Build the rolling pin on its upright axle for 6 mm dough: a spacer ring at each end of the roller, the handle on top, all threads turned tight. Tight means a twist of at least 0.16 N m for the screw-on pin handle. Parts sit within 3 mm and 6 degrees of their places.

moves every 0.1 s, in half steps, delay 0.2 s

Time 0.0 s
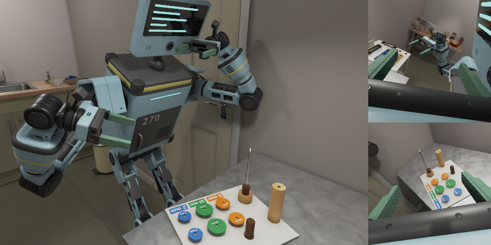C520 R465557390593533514511512401110e383606406 L506509464440513421420487558110e582566511

hold
B499497500
B498491500
B497483500
B495476500
B494472500
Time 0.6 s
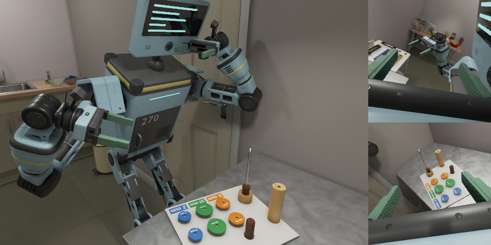C520 R462557388593533514511512401110e379606404 L503509462440513421420487558110e578566509

B494472500
B495476500
B497482500
B499491500
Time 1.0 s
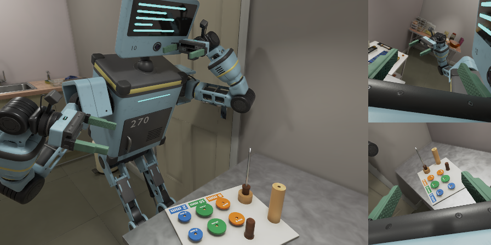C520 R451557381593533514511512401110e369606398 L492509455440514421420487558110e568566502

hold
hold
hold
hold
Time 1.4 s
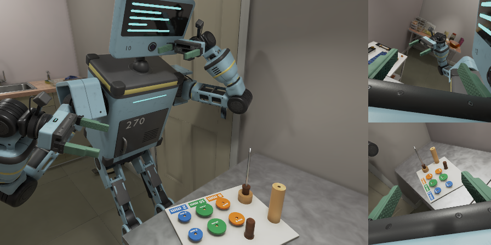C520 R450557380593533514511512401110e367606396 L491509454440513421420487558110e566566501

hold
hold
hold
R513510505499500502500
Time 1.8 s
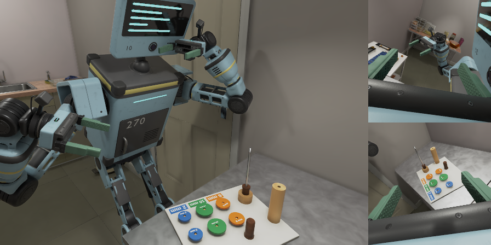C520 R450557380593533514511512401110e367606396 L491509454440513421420487558110e566566501

R526522510
R545536518498500504500
R560550524496502507500
R570558527496502507500
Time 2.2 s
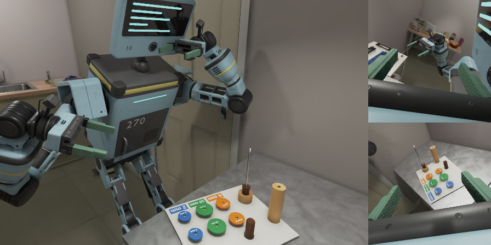C520 R456562382593535514511511401110e368607397 L491509454440513421420487558110e566566501

R576562528496502507500
R578564529496502507500e528516499
R578562529495502509500e539518496
R578562529495502509500
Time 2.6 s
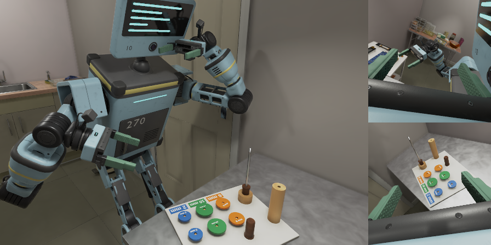C520 R472576388591540511509509401110e372610397 L491509454440513421420487558110e566566501

R578562529496502507460
R578564529496502507460
R578564529496502507460
R578564529497502510472
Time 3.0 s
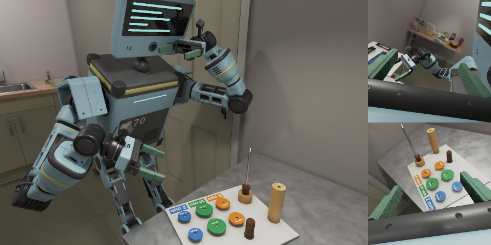C520 R490589395588546509507506400092e383615397 L491509454440513421420487558110e566566501

R578564529497502510500
R578564529495500509500
R578564529496500507500
R578564529496502507500
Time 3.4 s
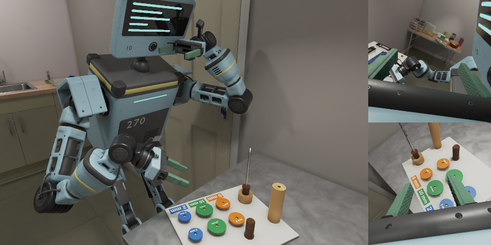C520 R507604401585552507506504400064e398621401 L491509454440513421420487558110e566566501

R576562528495502509500
R572558526496502507500
R566552525496502507500
R548542520497502505500
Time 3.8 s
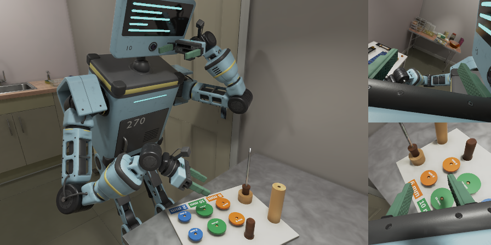C520 R524617407582557505505502400064e412625407 L491509454440513421420487558110e566566501

R530526512
R516512504499500502500
R504504500
hold
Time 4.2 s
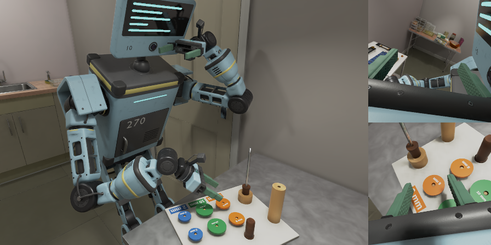C520 R532624410580560503504500400064e419626410 L491509454440513421420487558110e566566501

hold
R507508499
R514518499
R521530500
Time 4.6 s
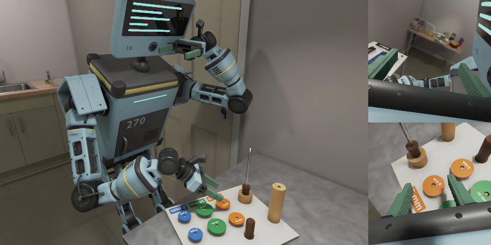C520 R532625410580560503504500400064e419626410 L491509454440513421420487558110e566566501

R522540498501502498500
R517540498
R509532500
R502522501
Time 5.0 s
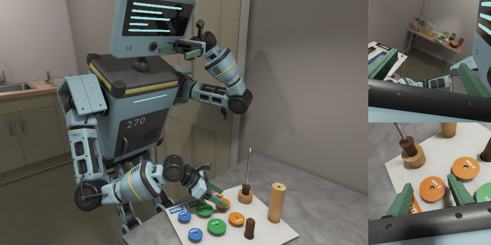C520 R537632410580559503503500400064e420627413 L491509454440513421420487558110e566566501

R500514500
hold
R500502500
R500500500500500500481
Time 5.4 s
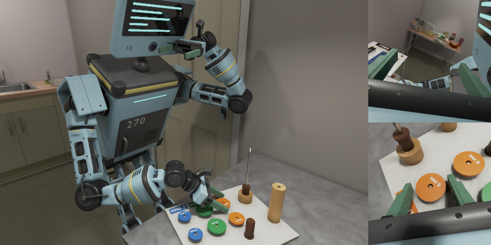C520 R537636410580559503503500400064e420628413 L491509454440513421420487558110e566566501

hold
hold
hold
hold
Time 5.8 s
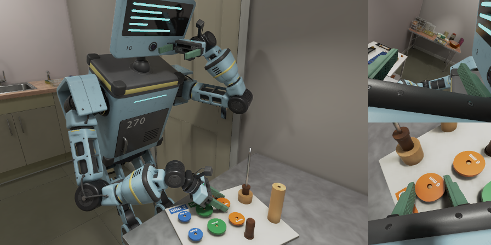C520 R537636410580559503503500400051e420628413 L491509454440513421420487558110e566566501

R500500500500500500494
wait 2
R500486500
R500470500
R502450501501500503500
R507432504
R513416505500500504500
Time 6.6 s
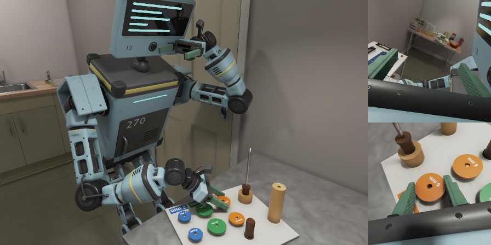C520 R537631410580560503503500400051e422626412 L491509454440513421420487558110e566566501

R518408505501500507500
R520404509500500509500e573458483
R522404510500500509500
R523404508500500509500
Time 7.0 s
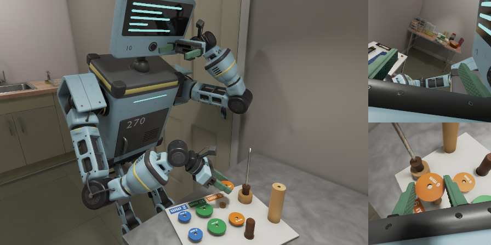C520 R540612411578563503503501400051e435619408 L491509454440513421420487558110e566566501

R521406507500500509500
R518410508498500508500
R517418507499500506500e553432483
R513440505500500504500e531440476
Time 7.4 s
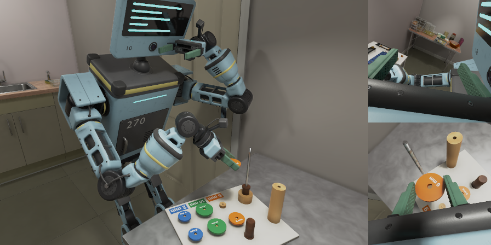C520 R545591413573568503503501400051e450605404 L491509454440513421420487558110e566566501

R509462505501500503500e519458483
R504482500
hold
hold
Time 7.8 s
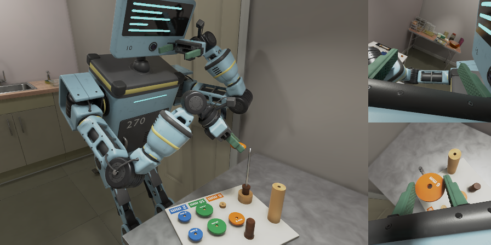C520 R547579415571570503503501400051e455596401 L491509454440513421420487558110e566566501

hold
R511502504
R528504511499498502500
R545504518
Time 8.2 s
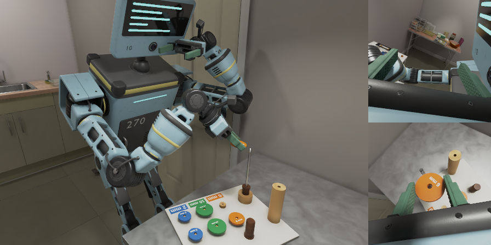C520 R548580415571570503503501400051e456595401 L491509454440513421420487558110e566566501

R551506519
R538514514
R520518509
R508512502
